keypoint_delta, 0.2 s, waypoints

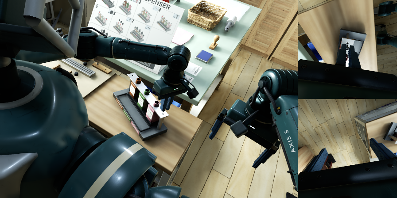R 292 456 338, 0 100 0, -79 0 61, 110. L 156 587 584, 1 100 0, -88 1 -48, 8. Base. Camera 1536, 11 69 72, 99 -16 0

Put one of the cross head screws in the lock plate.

R499499501501500500500502498 L500512500504500502496500498 B500499500
